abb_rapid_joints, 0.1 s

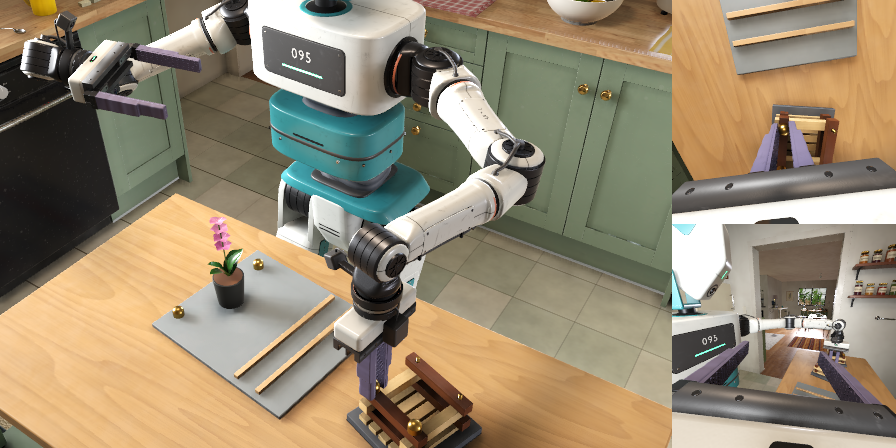R joints 64 37 -37 89 -36 82 -48, 412 -54 383, -37 93 -7, 93 35 -13, 128. L joints 87 56 -83 69 -93 94 -81, 535 446 94, 0 0 -100, -100 5 0, 19. Torso joints 397. Base. Camera 1130 837 952, -62 -48 -61, -61 80 -1
T_ROB_R: MoveAbsJ [63.6,37.3,-36.5,88.9,-36.0,82.2,-47.7], vmax, fine, tool0;
T_ROB_R: g_MoveTo 128.0;
T_ROB_L: MoveAbsJ [87.0,56.3,-82.9,68.6,-93.3,93.8,-81.1], vmax, fine, tool0;
T_ROB_L: g_MoveTo 18.8;
Set_torso [397.0];
Set_base [0.0,0.0,0.0];

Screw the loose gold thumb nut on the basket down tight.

T_ROB_R: MoveAbsJ [63.5,37.4,-36.5,88.9,-36.0,82.2,-47.7], vmax, fine, tool0;
T_ROB_L: MoveAbsJ [87.0,55.9,-82.7,68.1,-93.3,94.2,-111.3], vmax, fine, tool0;
T_ROB_L: g_MoveTo 0.2;
